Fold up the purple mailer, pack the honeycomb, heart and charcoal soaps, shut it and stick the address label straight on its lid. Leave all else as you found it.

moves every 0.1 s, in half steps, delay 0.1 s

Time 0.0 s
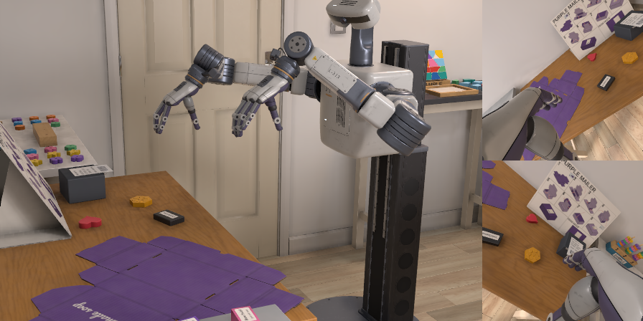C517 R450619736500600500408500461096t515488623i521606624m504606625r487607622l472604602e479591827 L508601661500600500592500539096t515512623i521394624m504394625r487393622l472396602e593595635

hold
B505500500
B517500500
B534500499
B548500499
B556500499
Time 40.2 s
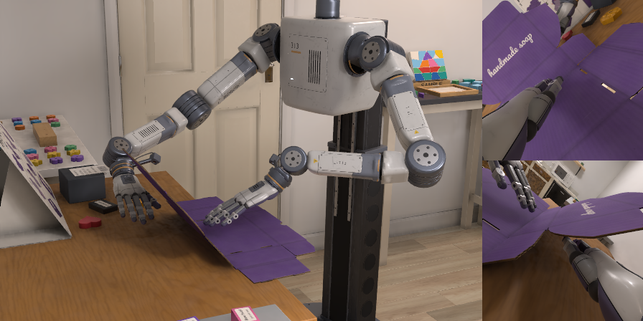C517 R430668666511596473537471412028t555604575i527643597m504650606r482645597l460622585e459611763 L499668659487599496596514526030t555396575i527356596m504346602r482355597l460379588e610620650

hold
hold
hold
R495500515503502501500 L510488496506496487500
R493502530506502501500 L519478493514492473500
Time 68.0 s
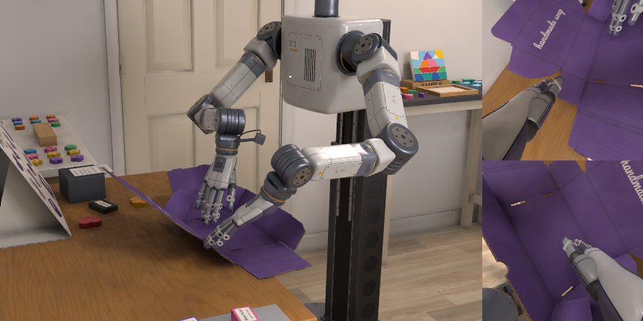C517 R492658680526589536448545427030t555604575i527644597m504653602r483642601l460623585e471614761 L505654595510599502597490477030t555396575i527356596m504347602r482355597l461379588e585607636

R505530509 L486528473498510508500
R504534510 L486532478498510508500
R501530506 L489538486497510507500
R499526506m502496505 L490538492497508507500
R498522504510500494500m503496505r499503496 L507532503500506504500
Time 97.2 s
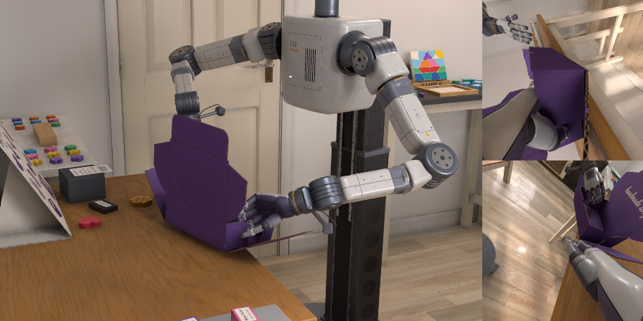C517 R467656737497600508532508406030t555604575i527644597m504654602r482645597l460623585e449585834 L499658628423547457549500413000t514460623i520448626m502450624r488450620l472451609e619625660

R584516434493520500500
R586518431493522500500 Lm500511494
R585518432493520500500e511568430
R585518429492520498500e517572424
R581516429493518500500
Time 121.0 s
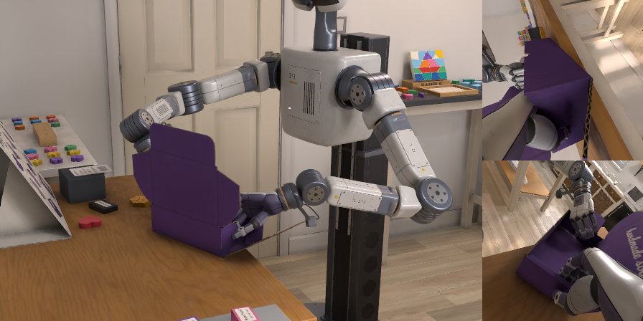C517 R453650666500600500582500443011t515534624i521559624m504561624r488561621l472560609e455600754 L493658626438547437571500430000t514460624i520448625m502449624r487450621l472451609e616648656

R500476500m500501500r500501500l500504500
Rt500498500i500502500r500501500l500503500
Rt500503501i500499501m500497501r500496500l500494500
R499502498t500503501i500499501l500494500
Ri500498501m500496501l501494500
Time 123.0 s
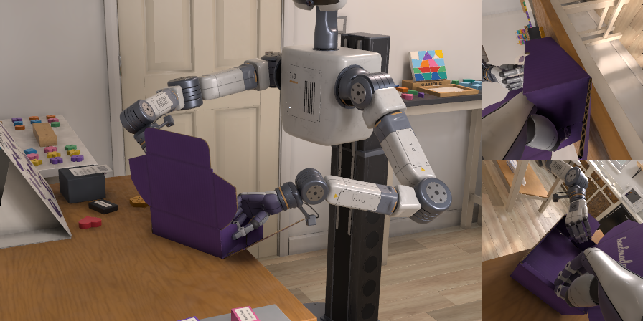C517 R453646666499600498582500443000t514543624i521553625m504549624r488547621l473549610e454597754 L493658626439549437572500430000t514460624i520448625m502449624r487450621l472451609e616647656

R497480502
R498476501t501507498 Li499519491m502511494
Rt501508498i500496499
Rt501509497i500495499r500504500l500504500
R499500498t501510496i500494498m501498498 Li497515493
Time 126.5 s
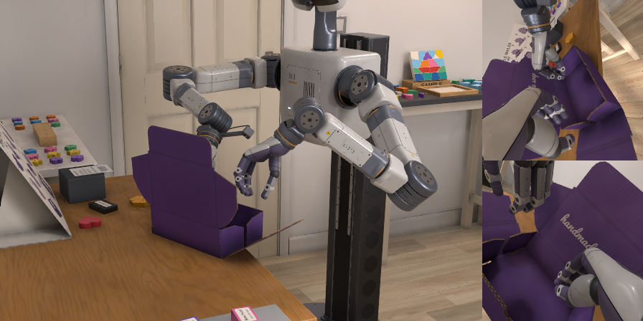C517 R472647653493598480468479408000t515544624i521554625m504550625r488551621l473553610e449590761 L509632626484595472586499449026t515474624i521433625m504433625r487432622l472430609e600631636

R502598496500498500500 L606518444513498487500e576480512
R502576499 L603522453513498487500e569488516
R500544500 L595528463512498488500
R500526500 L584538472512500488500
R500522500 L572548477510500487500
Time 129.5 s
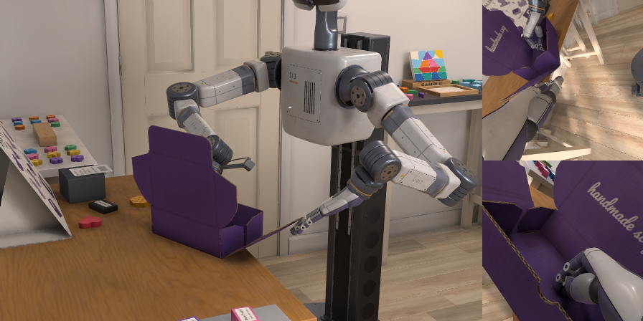C517 R472665652493598479469478407000t514567613i522544621m503544621r488551621l473553610e452604760 L553654613508600496590491458030t555396575i526358599m504346602r483355597l460377585e628633650

Rt503498502i500496498m500500501 L435452509500536500500i500498497
Rt502490507i502501500m499505504 L431450514500536500500i500498497
Rt501483510i502505501m499508504 L427456526500528500500e448460454
Rt499479512i502507502m499509505 L427464542e454474467
Rt498479511i502507502 L432480546505504504500e459498483
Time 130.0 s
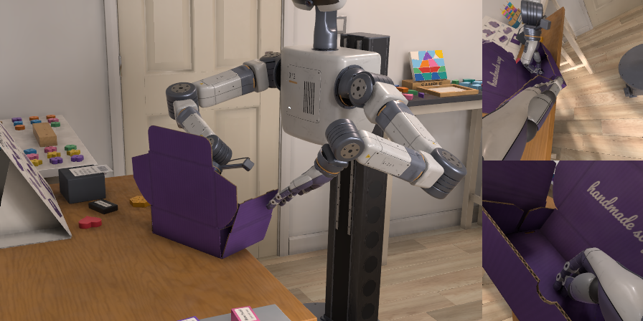C517 R472666652493598479469478407000t514567614i522545621m504542620r488551621l473553610e452604760 L537643617507600494577490436029t555396575i526359600m504347602r483355597l460377585e617623637

Rm498508505 L441498534509500511500
Rt497478509i502506502m498508505 L448512515514500515500
Ri502505501m498508504 L452520506515500517500
L451524504514500515500
Ri502504501 L451528504511500514500m498498498
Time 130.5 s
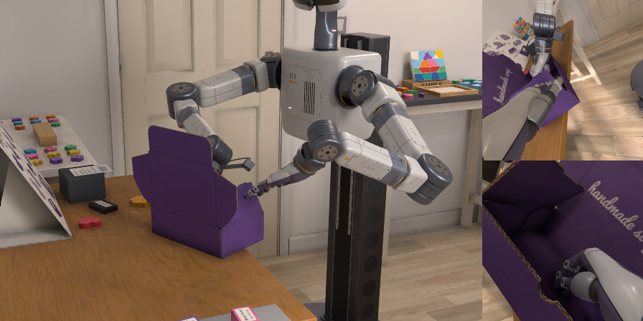C517 R472666653493598480469478407000t514559620i523548621m504543620r488551621l473553610e452604760 L523643624498600502576503435028t555396575i526359600m506348603r483355597l460377585e608626636

Rt497486504 L455532504510500513500
Ri502503501 L458534505510498513500
L461538505509498511500m498499498
Rt496487505 L464542506509500511500m497500499
L468546505508500509500
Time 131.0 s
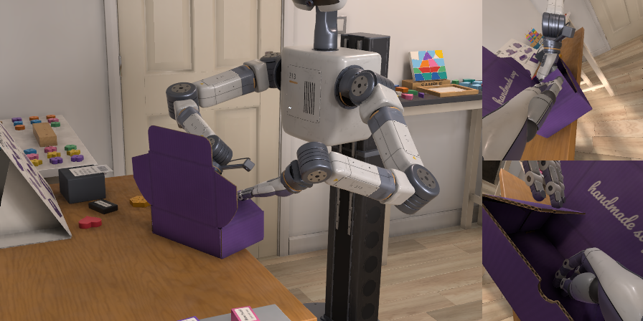C517 R472666653493598480469478407000t514558620i524549621m504543619r488551621l473553610e452604760 L513650626486598511575518437029t555396575i526359600m505345600r483355597l460377585e602634639

L471546506510500508500
Rt497493502i500501501m498506504 L478538506507498507500i501498497
Rt499504497i499495499m499503503 L488522503i500498497m499501501
Rt502513491i498490497m499501502 Li500497496m501501502
Rt501507495i498493498m500502502
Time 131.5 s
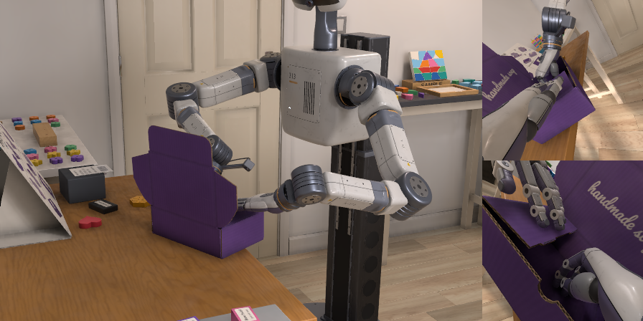C517 R472666652493598479469478407000t514560619i525547621m504543620r488551621l473553610e452604760 L508658628480596517574527438029t555396575i527359600m503346601r483355597l460377585e599639642

Rt502512491i496492497m500500501 Li500497496
Rt502508494i496493498 Li500497496m501501501
Rt502507495i496493498m500499501 Lt511507504i499501502m501503503r500500501
Rt502505497 Lt523532520i497515514m501514512r501506506l501501502
Lt514562538i495525520m500530520r502516514l503505506
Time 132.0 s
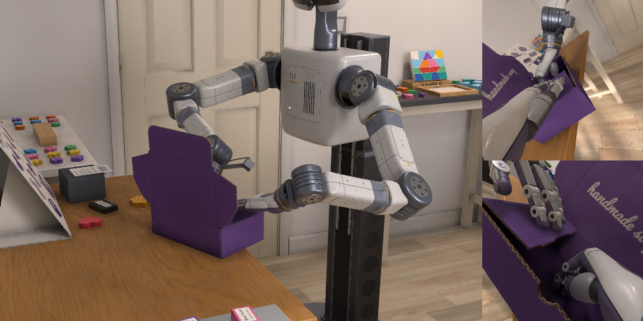C517 R472665652493598479469478407000t515567613i524544621m504543621r488551621l473553610e452604760 L508658627480596517574526438033t562401577i527359600m504347602r483355598l460377585e599639642

Rt502502499i497495497m501500500 Lt479584544i495528519m500533518r504530520l507511512
Rt501501500i497496498m501501501 Lt441587531m500528510r504528516l509512512
Rt501503499i497494497m501500500 Lt450555512i498514508m500522507r503520509l508513510
Rt500506497i497493496m500499500 L501508494t468528498i498516507m500521505r501512504l505508506
Rt499505497 Li498516506m500519504r501511504l502503503
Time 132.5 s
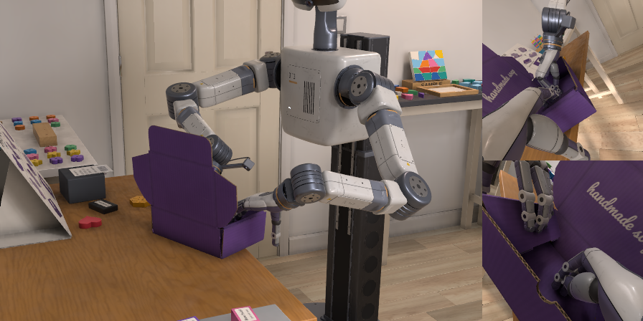C517 R472665652494598479469478407000t517567615i525545622m505543621r488551621l473553610e452604760 L507657628480596517574527438096t524506625i522385620m504384623r487387619l471393600e598639642

Rt499503498i498494496 Lt494504499i499514505m500517503r501510503l501502501
Rt498497503i499497498m499502501 Li499511504m500513502
Rt497491506i499501499m499504502 Lr500504501
Rt497484508i500504501m499506504 Lr500501500
Rt497478508i500507503m499508505 L501502494t500498501i500504501m500503500l499499499
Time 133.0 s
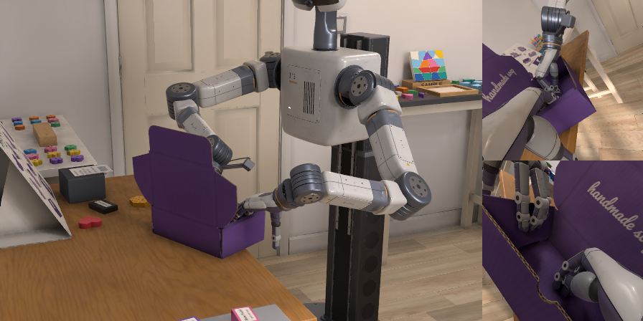C517 R473666652494598479469478407000t515565617i524545621m504543620r488551621l473553610e452604760 L507658628480597517574526438096t515512623i521397625m504398626r488398623l473399604e598639642

Rt497480507i500505502m499507505 L499502494499502498500i500503501r500499499
Rt497481507i501504501 L496500493498502497500t500494501i500501500m500500499r500504499l500502501
Rt497486505i501502501m499507504 L492500495498502497500t500485503i500505501m500502500
Ri502502501 L489500497497500495500t500475503i500510502m500505500
Rt496485505i502503501 L486500499497500495500t501464501i499517503m500509501r500505501
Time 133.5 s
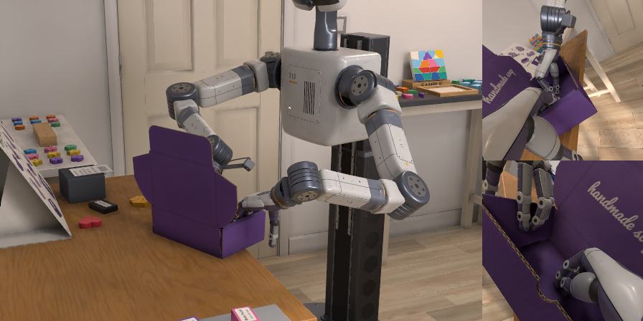C517 R473666652493598479469478407000t514560619i524548621m504543620r488551621l473553610e452604760 L506657628482597516573524436086t515501626i522400626m504399626r488401622l473403606e597639642

Rt496487505i501502501m498507504 L486500499497500495500t501471499r500505501
Ri501502501 L486498499498500497500t501477497i498512501m500506500l499498499
L487498498498500497500
Rt496486504i501503502m498508504 L486498499495500496500t500505500i499501499l499500500
L486500499495500496500t499523501i500494498m500503500r499504499l500504502
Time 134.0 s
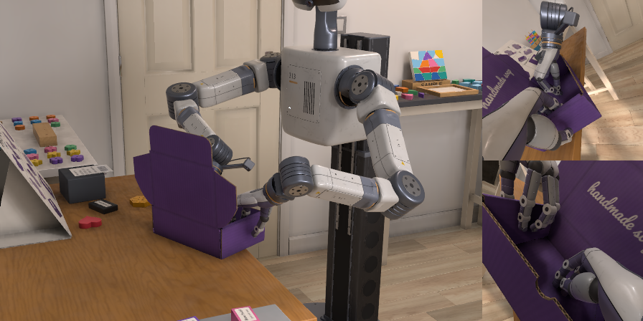C517 R472666652493598479469478407000t514558620i525548622m504543620r488551621l473553610e452604760 L503656629485598513574520435035t517463624i521418629m504409626r488406623l473404606e594638641

Rt496489504i501502501m499507504 L487502501497500495500t498530500i500491497m500502499l500504502
L488504503497500495500t499520499i500494496m500504499r500506499l500505502
Ri502502501 L490506504497500495500i501495495
Rt495487504i502503502m498507504 L492508502494502494500i500488498m500501500r500502500l500504501
L492510502494502494500t500493500i500495501m500501501l500501500
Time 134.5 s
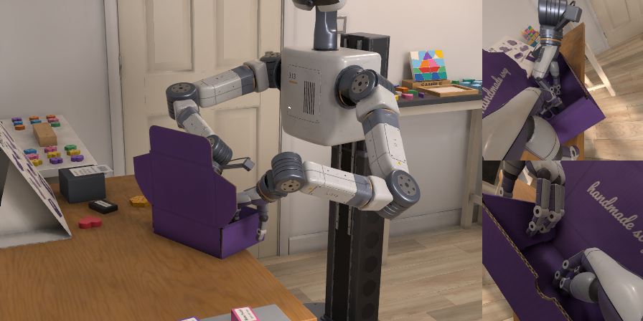C517 R472666652494598479469478407000t515557621i525548622m504544621r488551621l473553610e452604760 L501656630489599510574515435066t515492625i521410625m504413625r488413621l473410609e591637640

L492512502494502494500m500501500
Ri502504502 L493510504496500493500t500493500i500505501m500503500r500501500l500499500
Rm499508504 L495510503496500493500t500496500i500504500m500503500r500502500l500501500
L493510504494500494500t500497499i500504499m500504500r500503500l500503500
L492512502494502494500t500497499r500503500l500503500
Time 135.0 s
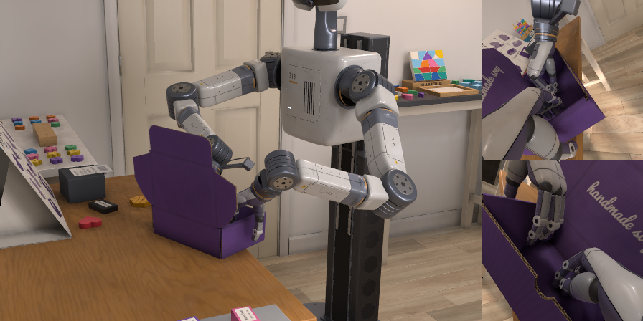C517 R472665652494598479469478407000t515556621i525548622m504544621r488551621l473553610e452604760 L500658631494600506574508434058t515484625i521409626m504415625r487414621l473412609e589637639

L492514502494502494500t500496499i500503500m500504500r500504500l500503500
Rt494488504 L494518501497500495500t500496500i500503500m500505500r500504500l500503500
L495518503497500495500t500496500i500504500l500503500
L495518503497500495500t500497500i500503500m500504500r500503500l500503500
Ri503504502 L494516501t500497500i500503500m500504500r500503500l500503500
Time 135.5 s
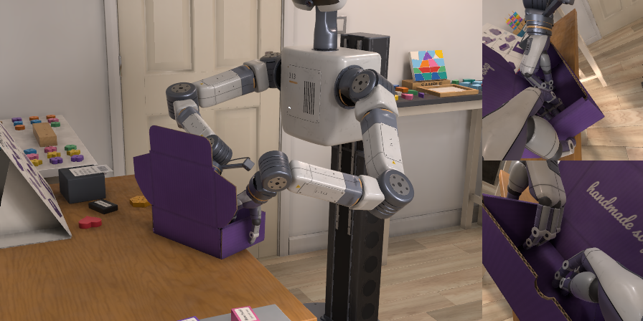C517 R472665652494598479469478407000t515556621i525548622m504544621r488551621l473553610e452604760 L498662632498600502574502433047t515479624i521414625m504420625r487419621l473418609e587637640

Rt493488503 L497514499498502497500t500497500i500503500m500504500r500503500l500503500
L501510497t500497500i500503500m500503500r500503500l500503500
L502506496t500497499i500503500m500503500r500503500l500503500
Rt493488504 L503504493t500496499i500503500m500504500r500503500l500503500
L503502493t500495499i500504500m500504500r500503500
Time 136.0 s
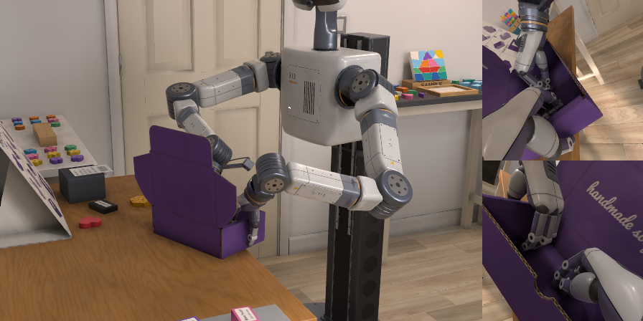C517 R472665652494598479469478407000t515556621i526548622m504544621r488551621l473553610e452604760 L498664632500600500573500432038t515475623i521418626m504425625r488424622l473423609e586637640

L505502492t500494500i500504500m500504500l500502500
Lt500494499i500504499m500505499r500502500l500502500
L502500496500502500500t501493499i500505500m500506499r500503500l500503500
L501500497t501493498i500505499m500508498r500504500l500503500
Lt501492498i500505500m500507499l500503500
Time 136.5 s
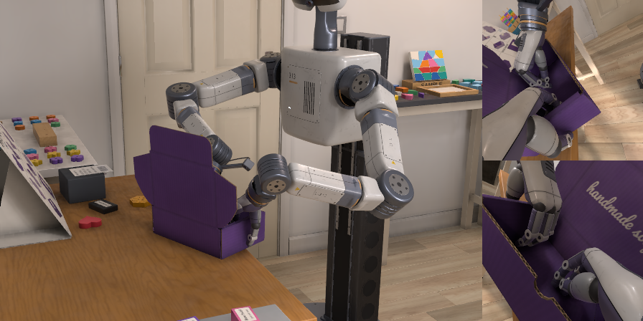C517 R472665652494598479469478407000t515556621i526548622m504544621r488551621l473553610e452604760 L499664631500600500573500431027t516468623i521425625m504428625r488428622l472426609e587637640

Lt501490498i500504500m500507499r500503500l500503500
Lt501489497i500504499
Lt501488497i500505499m500506499r500503500l500503500
Lt501487496i500505499m500507498r500503500l500503500
Lt501485495m500508498l500503500
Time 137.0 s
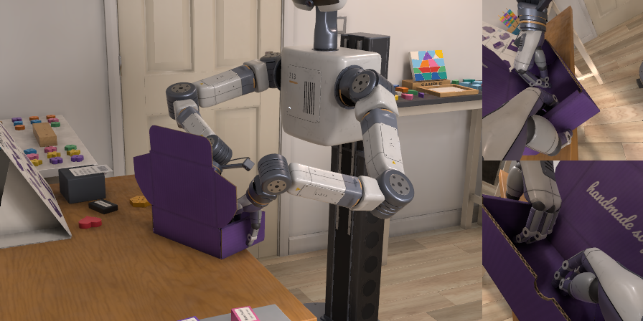C517 R472665652494598479469478407000t515556621i526548622m504544621r488551621l473553610e452604760 L500664631500600500573500431018t516465623i521432624m504433625r488433622l472431609e587637639

Lt501484494i500505499r500502500
Lt501482494i500505499m501508498r500502500l500502500
Lt502481493i500505499
Lt502480492i500506498m500509497r500502500
Ri503504502 Lt502479492i500506499m500509497r500502500l500502500
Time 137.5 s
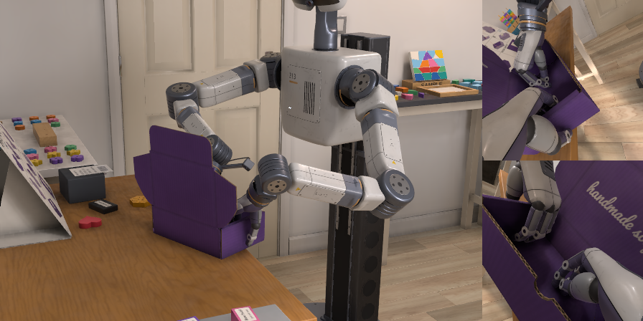C517 R472665652493598479469478407000t515555622i526547622m504544621r488551621l473553610e452604760 L500664631500600500573500431014t516464623i521435624m504435625r488435622l472434609e587637639

Lt502478491i500506499r500502500
Lt502477490i500506498m501508497r500502500
Lt502476490i500507498m500509497r500502500l500501500
Lt502476489i499507498m500509497l500501500
Rt494489503i502505503m499507504 Lt503476489i499507498m500508497r500502500l500502500
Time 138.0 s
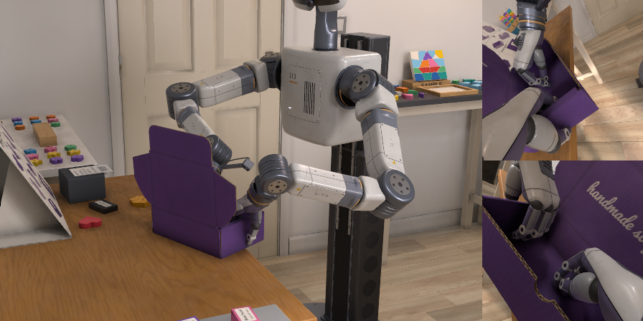C517 R472665652493598479469478407000t515555622i525546622m504544621r488551621l473553610e452604760 L500664630501600500573500431005t516459622i521439623m504440624r488438622l472436609e587637639

Rt496493502i500503503m499506504 Lt503476489i500507498m501509497
Rt497494501i499502502m499505504 Lt503475488i500508497m501510496r500502500
Rt497488503i499504502m499507504 Lt503474487i500510497m500511496r500505498l500502500
Rt500513492i498491496m500501501 L496496500t503473486i499511496m500512495r501506498
Rt501516490i497489495m500500501 L496494500t503472485i499512496m500513495
